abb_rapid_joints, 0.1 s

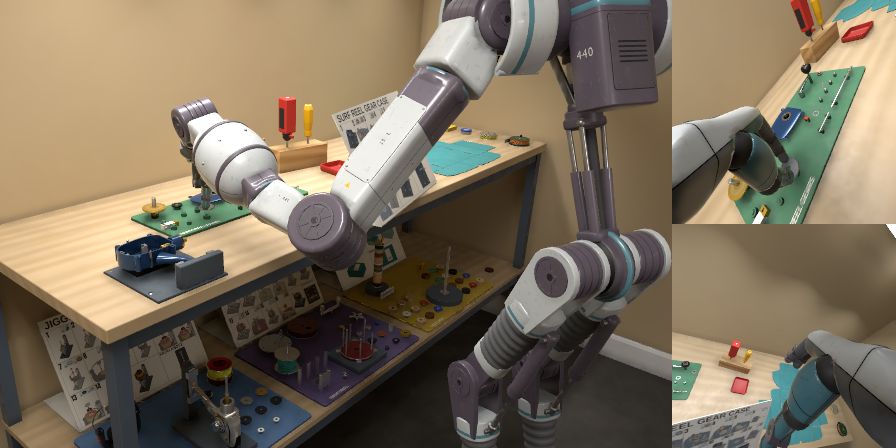R joints 119 21 -63 112 70 -114 81, 597 68 567, 0 0 -100, 100 0 0, 119, tips 21 -14 152, 30 130 154, 6 130 155. L joints 9 40 31 104 58 -76 -24, 528 624 59, 0 1 -100, -98 18 0, 2, tips 22 -42 153, 24 -74 155, 8 -54 85. Torso joints 500. Base. Camera -922 989 584, 83 -42 -37, -44 -90 3
T_ROB_R: MoveAbsJ [119.4,20.9,-62.9,112.1,70.2,-113.6,80.8], vmax, fine, tool0;
T_ROB_R: g_MoveTo 119.0;
T_ROB_R: Set_thumb [21.3,-13.6,151.9];
T_ROB_R: Set_index [29.9,129.6,153.6];
T_ROB_R: Set_middle [5.8,130.3,154.5];
T_ROB_L: MoveAbsJ [9.0,40.4,31.4,103.9,57.6,-75.8,-23.8], vmax, fine, tool0;
T_ROB_L: g_MoveTo 1.9;
T_ROB_L: Set_thumb [21.5,-41.6,153.3];
T_ROB_L: Set_index [23.8,-74.2,155.1];
T_ROB_L: Set_middle [8.4,-53.7,85.4];
Set_torso [499.9];
Set_base [0.0,0.0,0.0];

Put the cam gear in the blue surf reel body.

T_ROB_R: Set_thumb [21.2,-13.5,151.9];
T_ROB_L: MoveAbsJ [9.5,40.8,32.2,104.7,57.9,-77.4,-23.1], vmax, fine, tool0;
T_ROB_L: g_MoveTo 0.0;
T_ROB_L: Set_thumb [21.6,-47.3,152.2];
T_ROB_L: Set_index [24.8,-67.8,154.1];
T_ROB_L: Set_middle [8.4,-53.9,82.5];
